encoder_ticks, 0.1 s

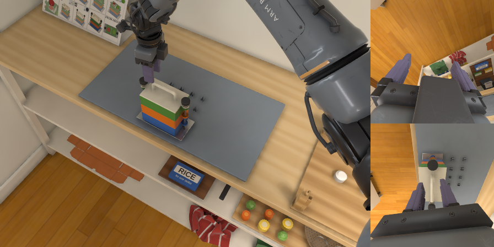R joints -32 121 -51 82 -3 35 -35, 220 -763 1073, 0 0 -100, -62 -79 0, 36. L joints 20 -6 -56 92 37 -113 21, 385 -76 1012, 0 0 -100, 0 -100 0, 94. Torso joints 598. Base. Camera 360 -93 1794, -20 -53 -82, -95 32 2
1684,3427,1464,2978,2016,2441,1653,36,2275,1984,1407,3100,2469,767,2282,94,598,0,0,2048

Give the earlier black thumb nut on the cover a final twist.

1592,3428,1498,2911,2085,2478,1470,36,2275,1983,1408,3101,2469,766,2282,94,598,0,0,2048
